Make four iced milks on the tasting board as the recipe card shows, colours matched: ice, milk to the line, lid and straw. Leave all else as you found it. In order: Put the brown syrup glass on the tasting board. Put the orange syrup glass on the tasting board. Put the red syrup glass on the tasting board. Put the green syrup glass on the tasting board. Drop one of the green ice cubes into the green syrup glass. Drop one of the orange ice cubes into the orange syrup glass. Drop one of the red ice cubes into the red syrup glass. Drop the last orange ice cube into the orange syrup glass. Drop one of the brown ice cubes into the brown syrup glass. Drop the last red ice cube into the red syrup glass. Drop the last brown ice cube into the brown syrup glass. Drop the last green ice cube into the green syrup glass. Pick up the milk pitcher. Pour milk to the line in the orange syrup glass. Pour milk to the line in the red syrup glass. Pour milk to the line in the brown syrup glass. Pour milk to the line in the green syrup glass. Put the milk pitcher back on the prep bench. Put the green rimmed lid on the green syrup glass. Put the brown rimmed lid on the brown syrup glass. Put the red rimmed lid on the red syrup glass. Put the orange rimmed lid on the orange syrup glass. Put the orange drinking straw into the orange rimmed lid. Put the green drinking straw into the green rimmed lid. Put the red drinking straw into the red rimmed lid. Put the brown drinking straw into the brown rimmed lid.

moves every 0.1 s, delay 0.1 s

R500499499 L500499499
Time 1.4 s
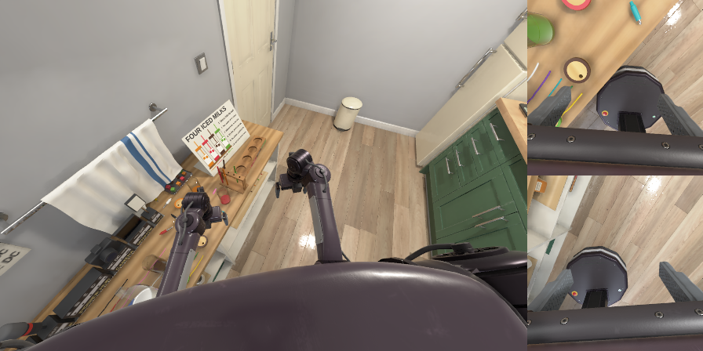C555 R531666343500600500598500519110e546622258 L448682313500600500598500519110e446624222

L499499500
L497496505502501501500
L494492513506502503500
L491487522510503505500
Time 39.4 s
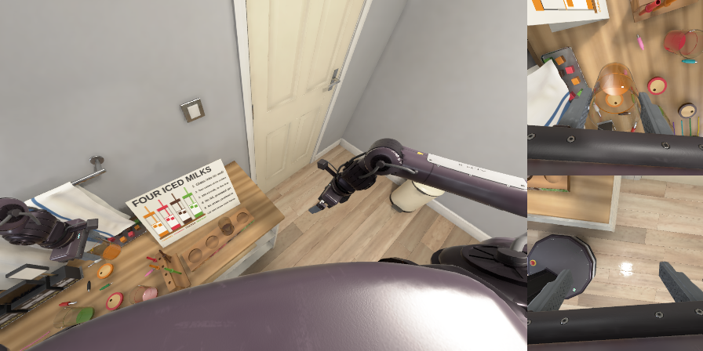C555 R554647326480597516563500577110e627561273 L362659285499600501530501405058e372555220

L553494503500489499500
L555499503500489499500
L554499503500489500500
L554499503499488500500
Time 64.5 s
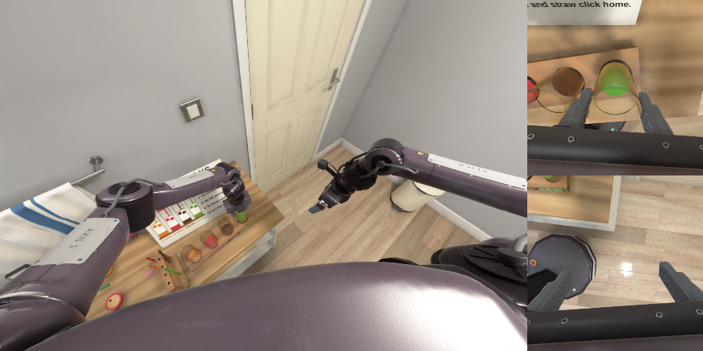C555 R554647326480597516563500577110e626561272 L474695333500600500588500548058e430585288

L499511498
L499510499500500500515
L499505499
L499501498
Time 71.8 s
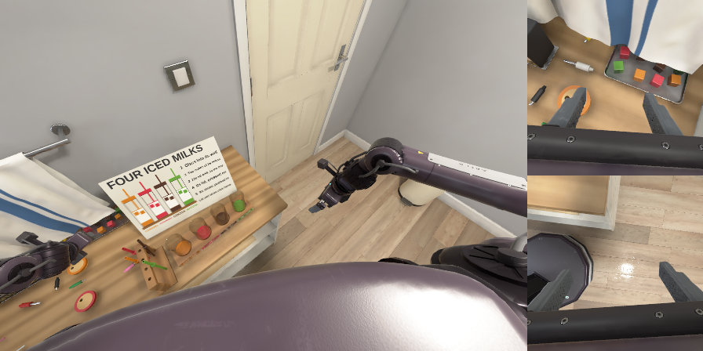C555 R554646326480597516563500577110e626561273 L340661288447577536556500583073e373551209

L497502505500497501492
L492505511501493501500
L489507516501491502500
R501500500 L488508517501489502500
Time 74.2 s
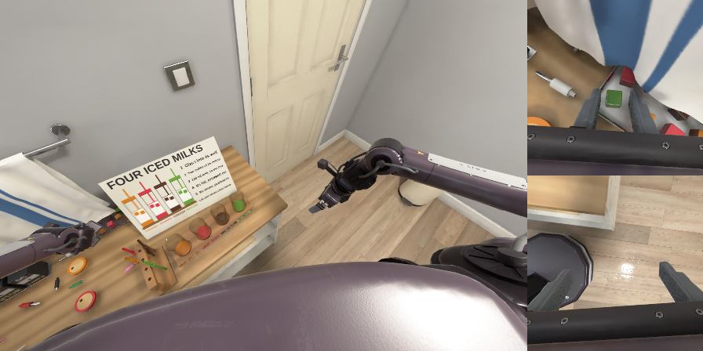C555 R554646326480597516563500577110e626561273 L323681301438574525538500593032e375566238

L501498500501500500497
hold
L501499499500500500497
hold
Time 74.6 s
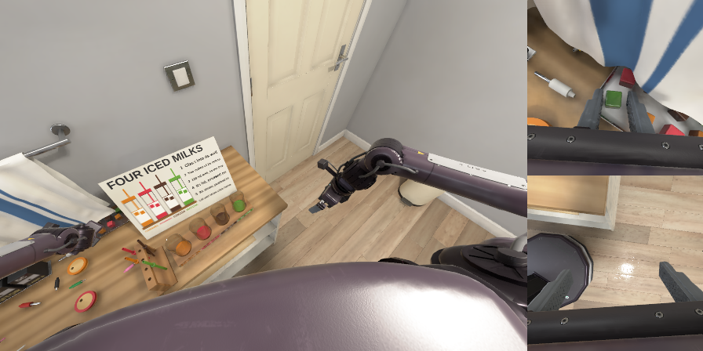C555 R554646326480597516563500577110e626561273 L323681301438574526538500593029e375566238

L501499500500500500497
hold
L500499499500500500497
hold
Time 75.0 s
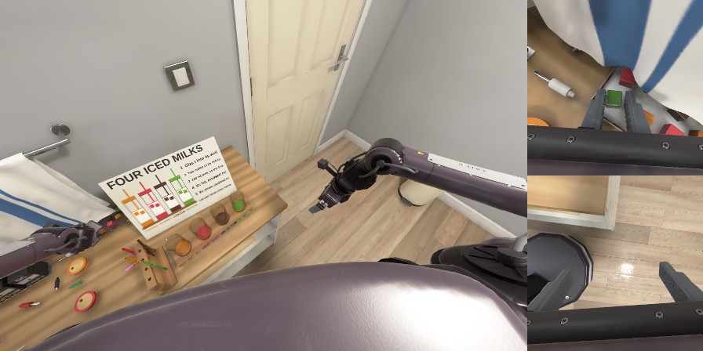C555 R554647326480597516563500577110e626561273 L324681301438574525538500593023e375566238

L501499499500500500497
hold
L501499499500500500497
hold
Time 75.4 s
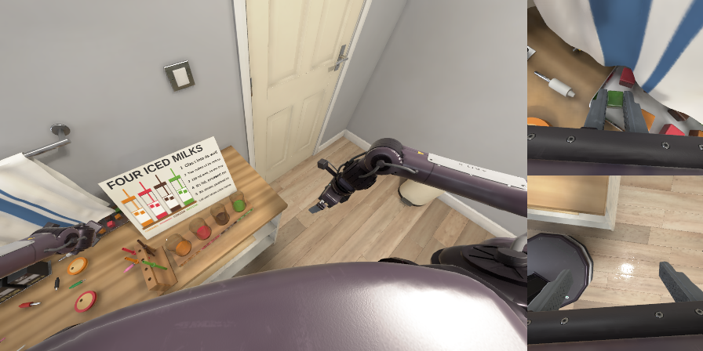C555 R554647326480597516563500577110e626561273 L324681301438575525538500593019e375566238

hold
L502487499e498492498
L505475498
L512468497499502500500
L522468498497505499500
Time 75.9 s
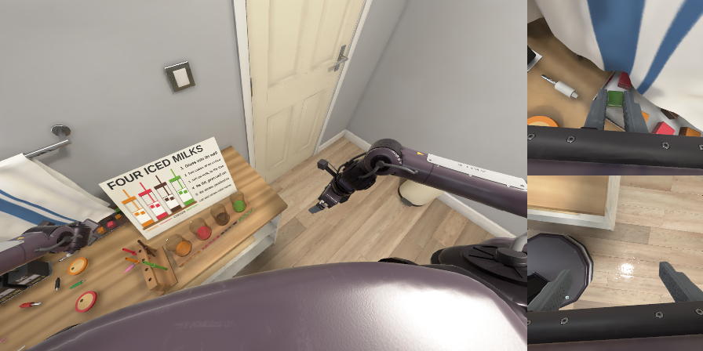C555 R554647326480597516563500577110e626561273 L325675300439575525538500592019e374563235

L534471500496509499500
L545475501494512498500
L550476500493513497500
L550476501493513497500
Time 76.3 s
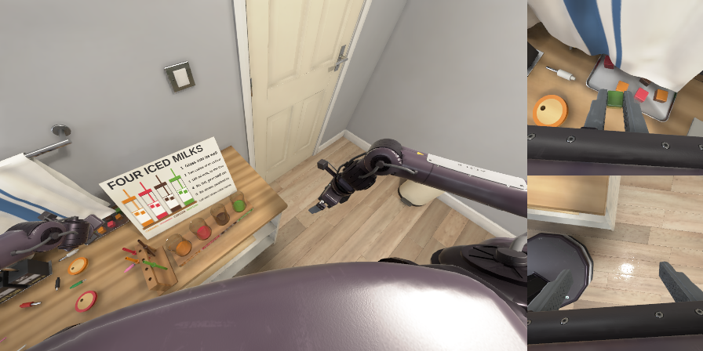C555 R554647326480597516563500577110e626561273 L341663301445578528551505586019e372556225

L550477500493513497500
L550477500493513497500
L550477500493513497500
L550477501493514497500
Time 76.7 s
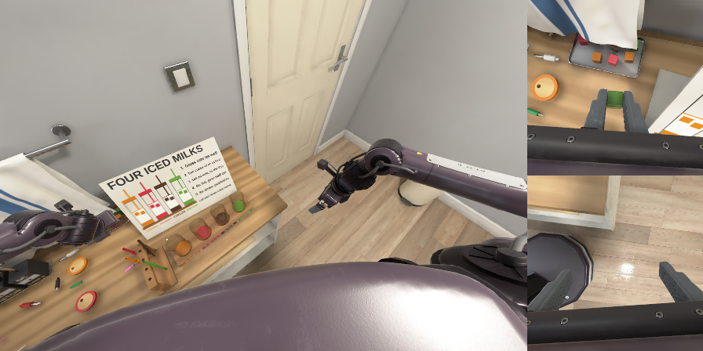C555 R554647326480597516563500577110e626561273 L363652301454584530568511573019e372553219

L550478500493514498500
L551478500493513497500
L551478500493513497500
L551479501493513497500e499498530
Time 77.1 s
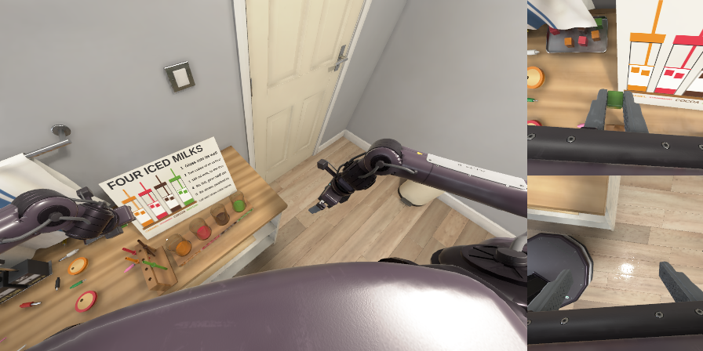C555 R554647326480597516563500577110e626561273 L385642302464588530582514556019e372552221

L552483503492514497500
L552487508492515497500
L553496512492515497500
L553503517492515497500e514497558
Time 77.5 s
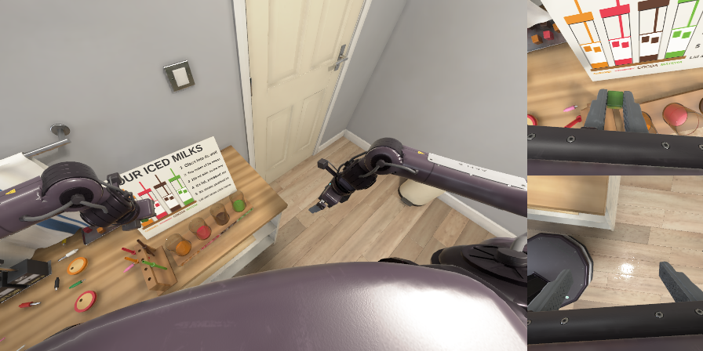C555 R554646326480597516563500577110e626561273 L408635305475593527593515534019e372551236

Re500500501 L551507520492514497500e521488560
L549509521492514497500e526487557
L548510521492515497500e529496549
L548510520493515496500e529501544
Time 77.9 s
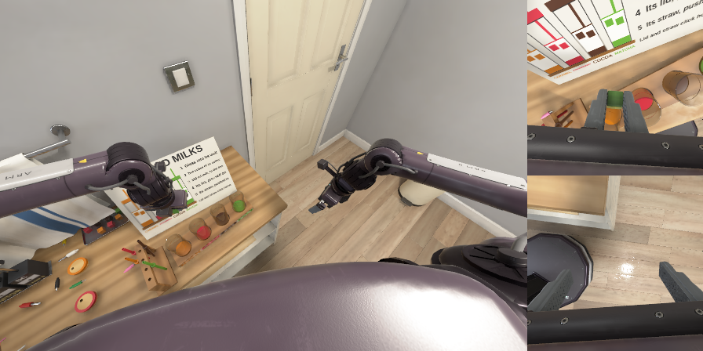C555 R554647326480597516563500577110e626561273 L430639314484597520598514511019e381548260

L548510520493515496500
L548509521493515496500
L548510521493514497500
L547510521493514497500
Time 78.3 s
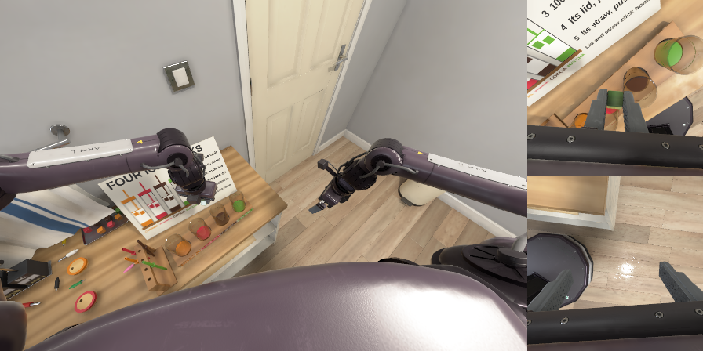C555 R554647326480597516563500577110e626561272 L451644324493599511599509487019e394549279

L546510520493514497500e541506527
L542508518494513497500e541504523
L533506513496510497500e534504517
L522504509497507498500e526500511
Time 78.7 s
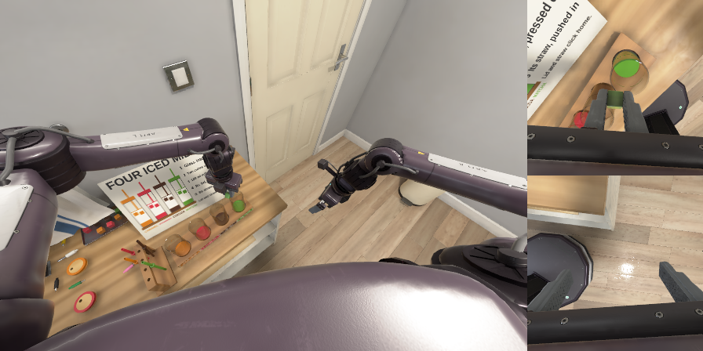C555 R554646326480597516563500577110e626560272 L470647332498600502594502467019e412552291

L510501504499504499500e515497506
Le505498502
hold
hold
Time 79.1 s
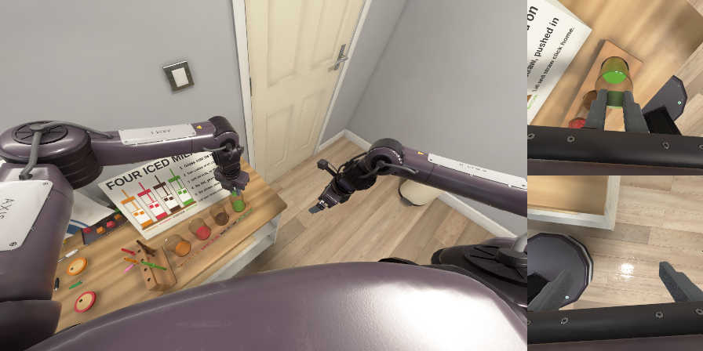C555 R554647326480597516563500577110e626561272 L474649334499600500593501462019e419552294

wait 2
L498500499
hold
L498499499
hold
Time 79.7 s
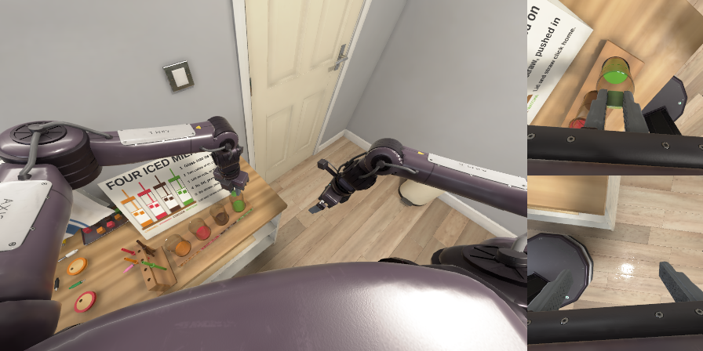C555 R554647326480597516563500577110e626561272 L474649334499600500593501463019e419552294

L499499499
hold
L499504498
L499513497500500499500
L499519496
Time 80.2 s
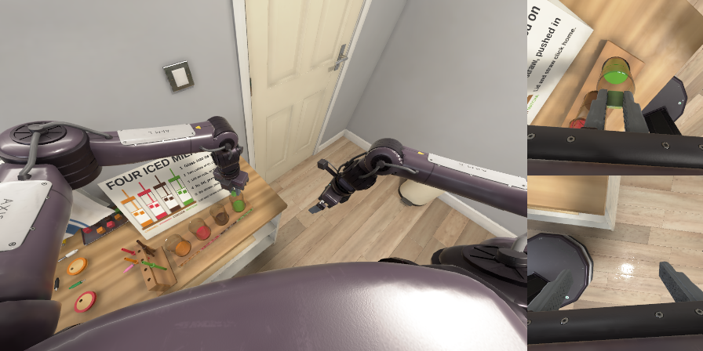C555 R554647326480597516563500577110e626561272 L474649334499600500593501463019e419552294

L499521497
L500520498
L499518499500500500500
L499513499500500500504
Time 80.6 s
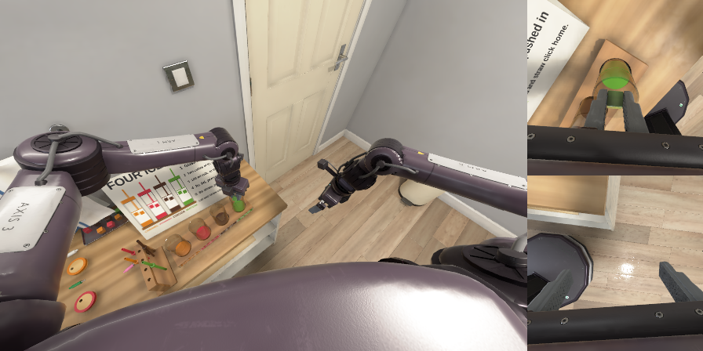C555 R554647326480597516563500577110e626561272 L474659334500600500593500463019e420557294

hold
hold
hold
hold
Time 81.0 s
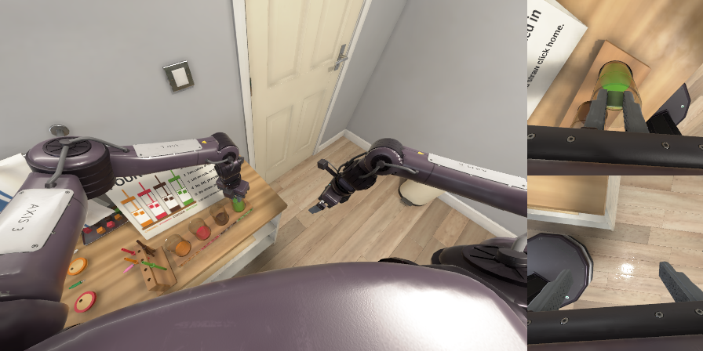C555 R554647326480597516563500577110e626561272 L474662334500600500593500462019e421559294

hold
hold
hold
hold
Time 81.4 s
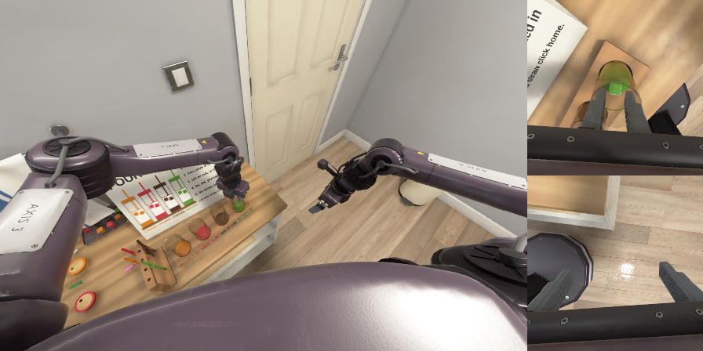C555 R554647326480597516563500577110e626561272 L474662334500600500593500463023e421559294

hold
hold
L500487499
L498475498
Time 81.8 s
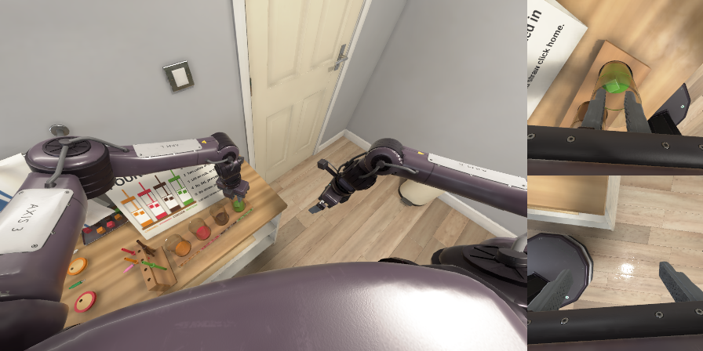C555 R554647326480597516563500577110e626561272 L474661334500600500593500463023e421559294

L492469494501499500500e487482497
L484470488502496500500e479481493
L472480479503493500500
L462492472504490501500
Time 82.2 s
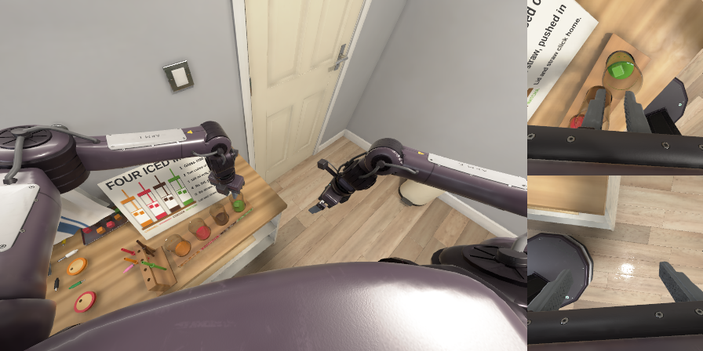C555 R554647326480597516563500577110e625561272 L469649330500600503594501466023e414552292

L456499469505489501500
L455500469505489501500
L456500469505489501500e462497465
L456500471506489501504e463495461
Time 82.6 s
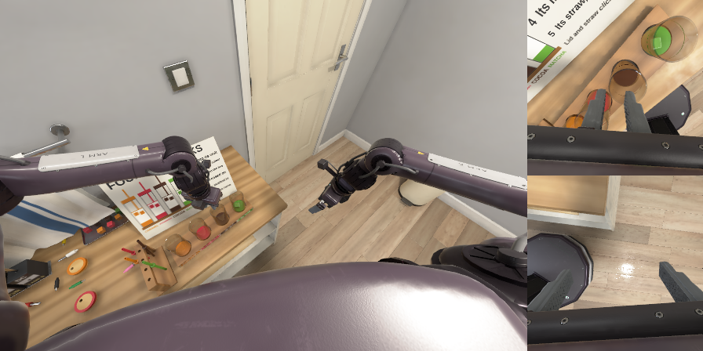C555 R554647326480597516563500577110e626561272 L451648317497599510598504483023e395551279

L453499474506489501500
L451500476505488501500
L449500481505488501500
L448500484506488501500
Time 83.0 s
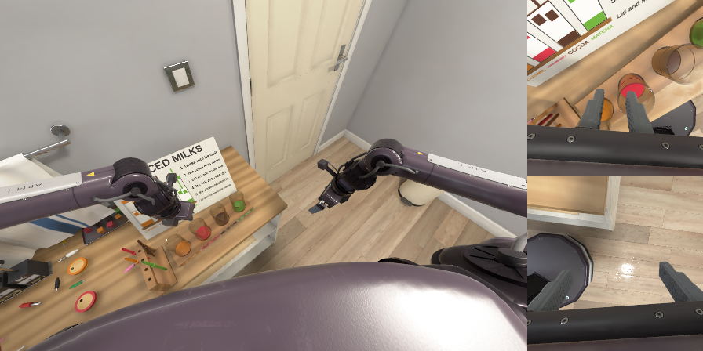C555 R554647326480597516563500577110e626561273 L430648307494598518600506501027e380550259

L448500486506488501500
L448499487506488501500
L447499488506488502500
L447499488506488502503
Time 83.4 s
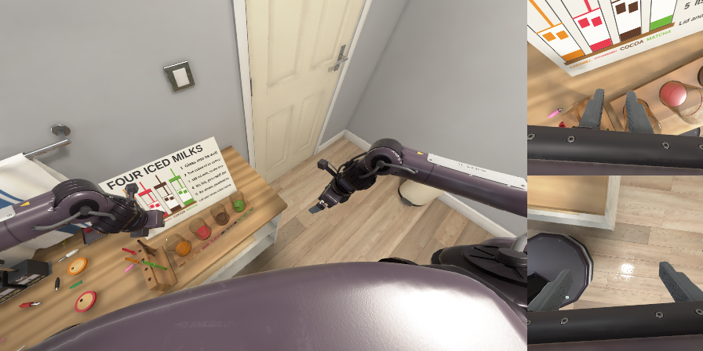C555 R554647326480597516563500577110e626561273 L407648301488596525598507520027e372551234

L447500488506488501500
L447501489506488501500
L447504493506488501500
L448508497506489501497e505502480
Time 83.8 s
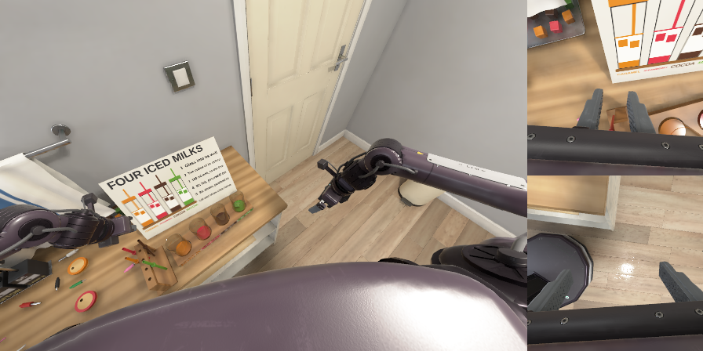C555 R554647326480597516563500577110e626561273 L383649296481593530592506538030e372551213

L449513501506489502500
L450517505506489501500
L452520508505490501497
L454521510505491501500
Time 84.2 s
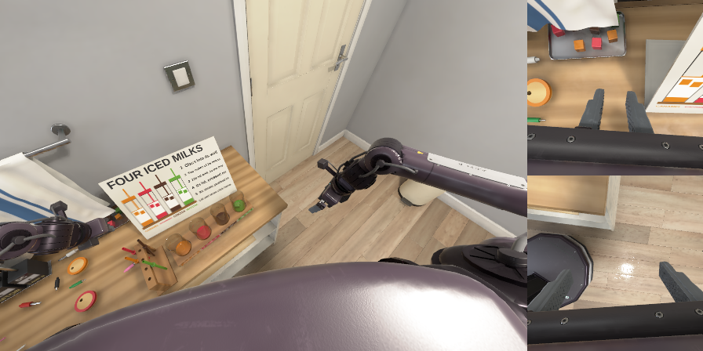C555 R554646327480597516563500577110e626561273 L361655298475590535585503553026e373551209

L455521510505491501500
L458519509505491501500
L469515507504493501500
L480510505502495501500
